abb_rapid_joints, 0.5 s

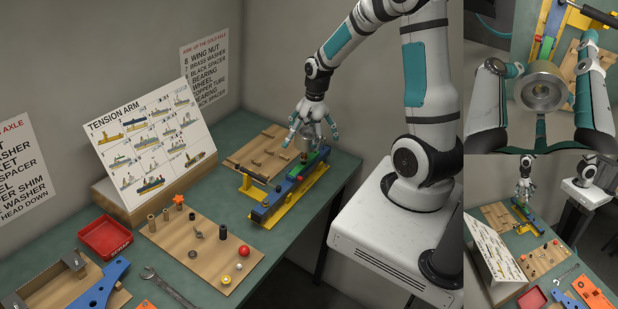R joints 28 20 123 0 38 8, 443 -206 206, 0 0 -100, 80 -60 0, 81, tips 0 -48 146, 95 -31 143, 29 40 146, -28 40 146, -89 -29 145. Torso joints 834. Base. Camera -17 802 953, 49 -62 -61, -78 -63 2
MoveAbsJ [28.4,19.6,122.8,-0.2,37.6,8.3], vmax, fine, tool0;
g_MoveTo 80.8;
Set_thumb [0.0,-47.5,146.1];
Set_index [95.0,-30.6,143.2];
Set_middle [28.5,39.7,146.4];
Set_ring [-28.5,39.6,146.5];
Set_little [-88.7,-28.8,144.9];
Set_torso [834.4];
Set_base [0.0,0.0,0.0];

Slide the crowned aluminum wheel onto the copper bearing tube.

MoveAbsJ [28.4,24.5,123.0,-0.1,32.3,8.3], vmax, fine, tool0;
g_MoveTo 66.1;
Set_thumb [0.0,-15.7,134.3];
Set_index [100.3,-32.4,139.3];
Set_middle [11.0,15.1,137.3];
Set_ring [-11.4,15.3,137.3];
Set_little [-88.8,-28.7,144.8];
Set_base [0.2,0.0,0.0];
